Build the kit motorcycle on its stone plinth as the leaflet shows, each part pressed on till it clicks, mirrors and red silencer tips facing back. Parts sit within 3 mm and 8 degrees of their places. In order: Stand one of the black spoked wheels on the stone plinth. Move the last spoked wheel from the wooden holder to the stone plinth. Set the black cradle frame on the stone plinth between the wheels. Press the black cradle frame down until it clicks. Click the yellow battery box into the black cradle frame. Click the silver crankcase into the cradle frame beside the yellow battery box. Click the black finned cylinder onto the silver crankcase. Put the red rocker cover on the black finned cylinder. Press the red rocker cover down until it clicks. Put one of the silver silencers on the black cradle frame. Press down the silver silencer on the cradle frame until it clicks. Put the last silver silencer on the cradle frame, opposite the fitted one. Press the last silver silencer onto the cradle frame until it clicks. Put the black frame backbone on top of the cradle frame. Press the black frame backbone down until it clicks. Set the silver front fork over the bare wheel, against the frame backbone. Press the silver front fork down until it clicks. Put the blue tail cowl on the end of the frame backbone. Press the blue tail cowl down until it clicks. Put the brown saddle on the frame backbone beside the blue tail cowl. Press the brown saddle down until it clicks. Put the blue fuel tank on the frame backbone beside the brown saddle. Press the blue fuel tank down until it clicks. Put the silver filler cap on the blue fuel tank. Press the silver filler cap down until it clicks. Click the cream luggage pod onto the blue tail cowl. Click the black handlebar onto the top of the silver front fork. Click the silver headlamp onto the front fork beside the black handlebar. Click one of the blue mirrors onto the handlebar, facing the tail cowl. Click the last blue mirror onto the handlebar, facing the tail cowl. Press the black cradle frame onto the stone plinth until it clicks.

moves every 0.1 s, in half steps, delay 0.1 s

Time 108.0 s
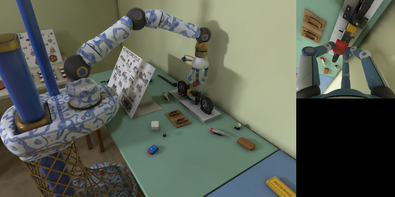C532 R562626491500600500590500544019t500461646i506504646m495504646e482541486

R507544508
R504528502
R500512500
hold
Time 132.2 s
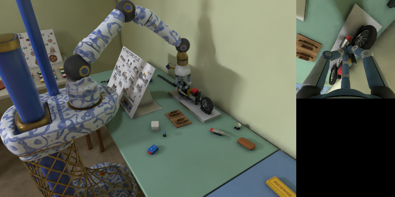C532 R543640503507600505588492547002t500495647i510506647m490505647e470534494

Ri495497499m506497499
Rt500503499i496498498m504498498
Rt500505497i494497496m507496496
hold
R498502499
R496504498499500502500t500505498
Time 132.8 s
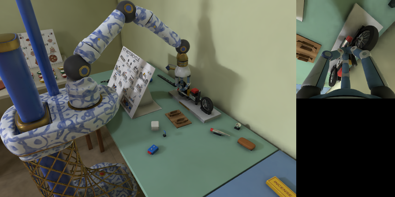C532 R543641503507600505588492547000t500495647i507504647m493504648e471535494

R496508498
R499512497
R500516500t500504498m506497497
R500520500m505497497
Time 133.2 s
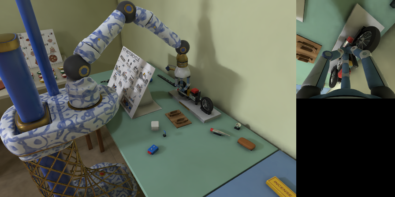C532 R543642503506600505588492547000t500495647i508504646m493504647e471535494

R500524500
R498526499i495498498m505498497
R498526499
Rm505499498
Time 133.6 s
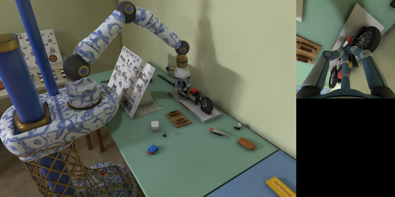C532 R543643503507600505588492547000t500494647i508504646m492504646e472536494

Rt500504498
Rt500505497i494497498m507498497
Rt500516490i480490488m521489487
Rt500526481i469483474m532483473
Rt500529478i465481468m536481467
R497510501i467481469
R497494501t500529479m534480468
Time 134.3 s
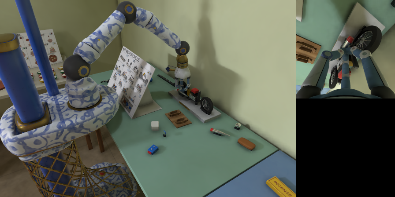C532 R543643503507600505588492547000t500496646i505504644m494504645e472536494

R499476502
R500462500
R500458500e484484501
R500458500
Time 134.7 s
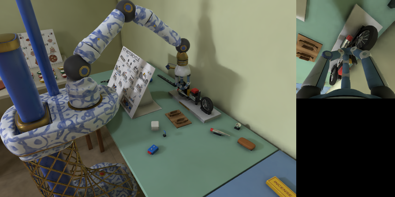C532 R543638503506600504588493547000t500496646i505504645m495504646e469533494

R500470500
hold
R500498500t500525482i471482474m530482473
Rt500519487i477486482m524486481
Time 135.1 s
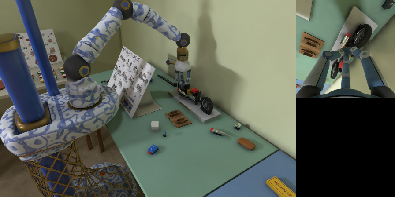C532 R543633503506600504588493547000t500496646i505504645m495504646e468531493

Rt500514491i483490488m518490487
R501490498t500503496i492496494m509495493
R502476496t500472504i520512504m480512504
R505466485498498499500t500444502i542525504m458525504
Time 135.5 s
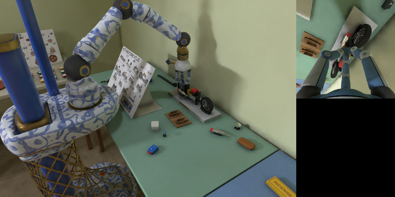C532 R543631502506600504588493547001t500491646i507505645m493505645e468530493

R513464468498494499500t500442501i548529503m452529503
R523476442499488502500i539523498m460523498
R533492416499484502500t500483497m479512496
R540514395499480502500i509505497
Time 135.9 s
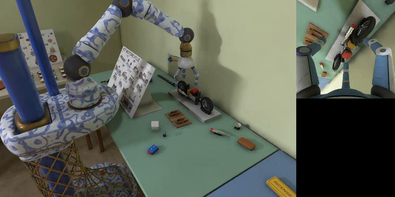C532 R546626494506600504585493553109t500436648i553532648m447532649e469528489

R544526384499478502500t500498499i503501499
R546534378497478501500m499500500e558530448
R547534376497478501500t500501500m500499500e556536447
R546534378497478501500i500499500
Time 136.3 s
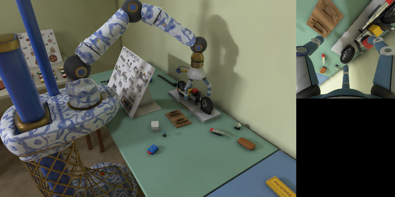C532 R557632466503600503574495567119t500433646i558535647m442535647e483533475

R547534376497478501500
R545534375497478501500m501499499
R546534378497476501500
R543536385497478501500
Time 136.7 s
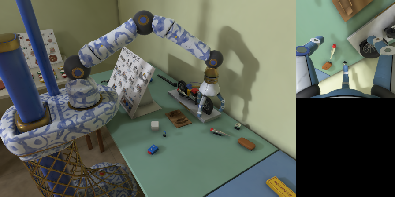C532 R566638444502600502564497577118t500433647i558534647m443534647e492541463

R540542395497480501500
R532548418498486499500
R523548442498490499500
R512540470
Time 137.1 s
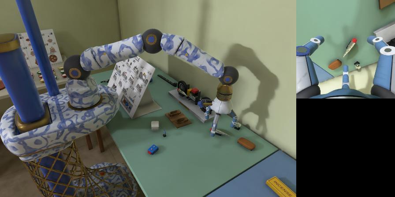C532 R574648422500600501553499585117t500433647i558534647m443533646e501558445

R505528489
R503514499
hold
hold
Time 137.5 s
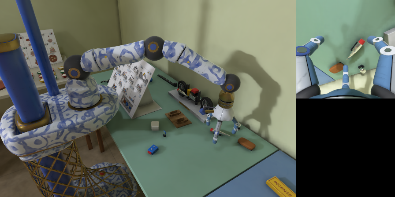C532 R574652421500600501552499585117t500433647i558534647m443533646e502562444

hold
hold
R501506503
R503516504500498500500
R503526504e506524507
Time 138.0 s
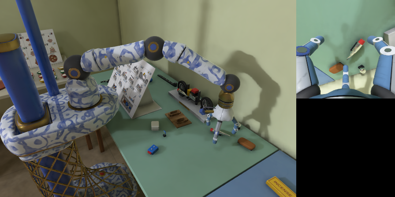C532 R575654421500600501552499586117t500433647i558534647m443533646e502563444

R504532502e504526506
R503526504498500499500
R500516500
hold
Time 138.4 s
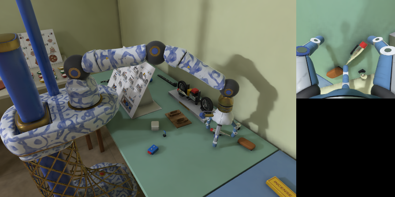C532 R575659422500600500551500586117t500433647i558534647m443533646e503567445

hold
hold
Ri494496501m506496501
hold
Ri494496501m506496501
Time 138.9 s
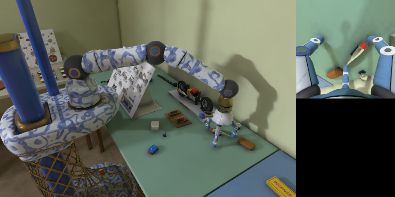C532 R575659422501600500551500586114t500433647i556532647m445532647e503567445

Ri496497500m505497500
Ri495497500m506497500
Rm507497501
Ri495499501
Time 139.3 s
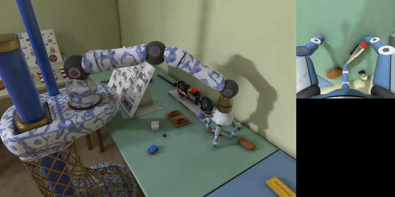C532 R575659422501600500551500586108t500433647i553529647m448529647e503567445

Rt500499500m508499500
Rm508501500
hold
hold
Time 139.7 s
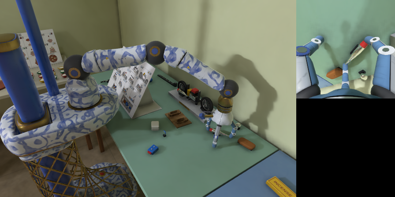C532 R575659422501600500552500586108t500432647i554529648m450529647e503567445

R497494505500502500500
R491486514
R480472533500506500500
R466458553500510500500
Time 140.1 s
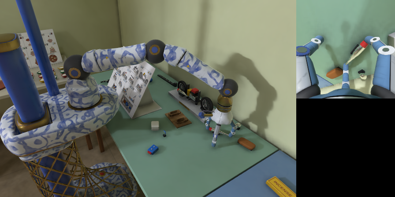C532 R574658423501600500552500585109t500432647i555529648m450529647e502565446

R454448575501516498500
R446442592503518499500
R445438602502520501500
R450438607501520503500
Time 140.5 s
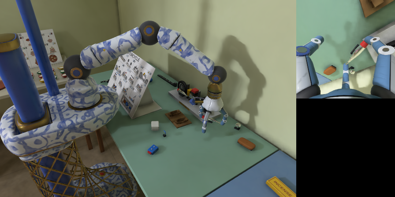C532 R566648437502600501561498580109t500432647i555529648m450529647e496547459

R459438611501520503500e444446571
R466436614502522501500e445458569
R472436615502522501500
R478436618500520500500
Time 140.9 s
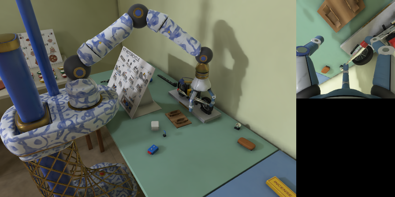C532 R556634463503600502573497568109t500432647i555529648m451530647e482533476

R487438618500520500500
R493440618502520501500
R499446615502520501500
R501460606502518501500
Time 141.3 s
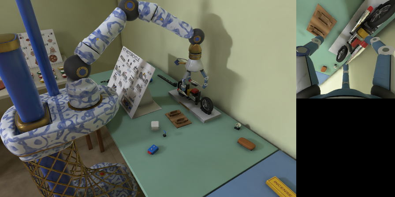C532 R553621488503600502583497556109t500432647i555529648m451530647e474531486

R503494588502514501500
R506532562502510501500
R505574536503506499500e513544528
R503598517
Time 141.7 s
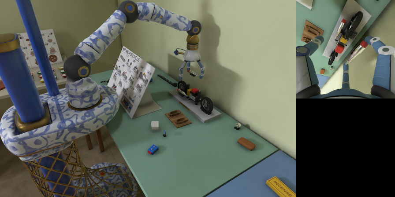C532 R553620503502600501587497549109t500432647i555529648m451530647e475535490

R500598504
R501584498
R499556497
R498530499500500500500
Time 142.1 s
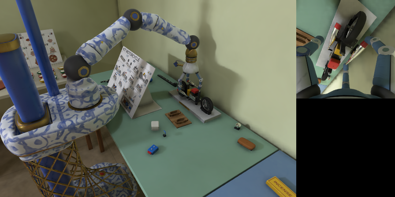C532 R553641506503600502588497547109t500432647i555529648m451530647e479546494

R500510500
hold
hold
hold
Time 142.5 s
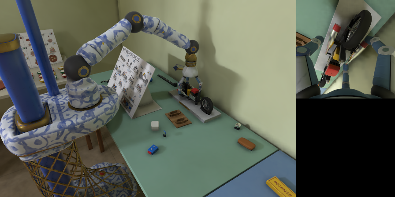C532 R553644506503600502588497547109t500432647i555529648m451530647e479546494

R499500497502500496500
R498502495503498495500
R497504496
R498506499
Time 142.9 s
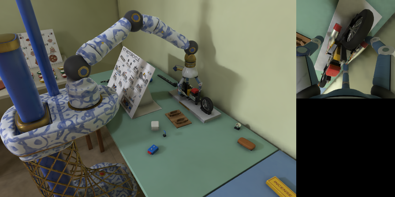C532 R553644505505600503587494548109t500432647i555529648m451530647e478545494

hold
hold
hold
R500500500
R500504500
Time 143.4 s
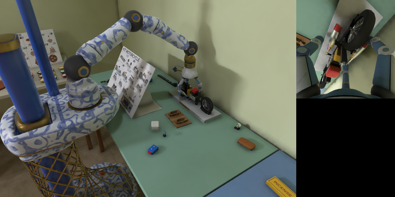C532 R553645505505600503587494548109t500432647i555529648m451530647e478545494

R500506500
R500506500
R500506500
R500506500
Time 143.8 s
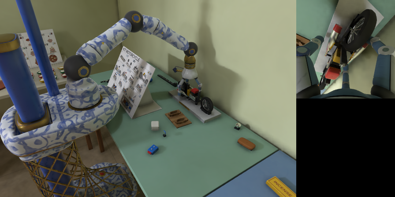C532 R553646505505600503587494548109t500432647i555529648m451530647e479546494

R500506500
hold
hold
hold
Rt500502500i504502500m494503500
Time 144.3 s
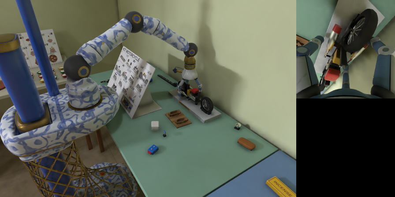C532 R553647505505600503587494548109t500432647i555529648m450530647e479546494

Ri505503499m494503499
Ri506503499m494503499
Ri504503499m495503499
Rm497501500
Ri500502500m497501500
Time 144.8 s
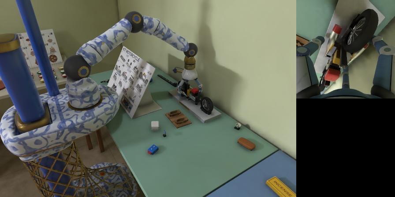C532 R553647505505600503587494548117t500434647i560533647m444534646e479546494

Rm498500500
Rm498501500
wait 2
Rm499500500
hold
R500498500
R500490500
R500480500
R498468499
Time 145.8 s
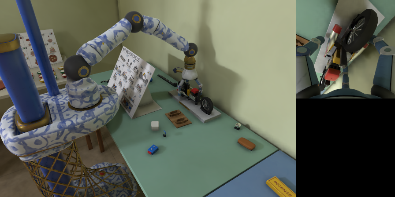C532 R553646505505600503587494548120t500434647i560534647m440534647e479546494

R500460500
R500470500
hold
hold
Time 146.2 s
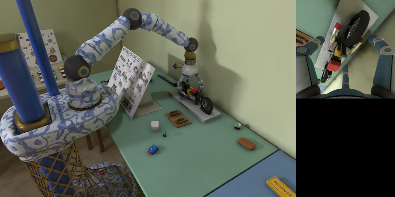C532 R553640505505600503587494548120t500434647i560534647m440534647e477542493

hold
R500492500t500503500i496498500m504498500
R500484500
R502472501500494500500t500503500i496498500m504498500
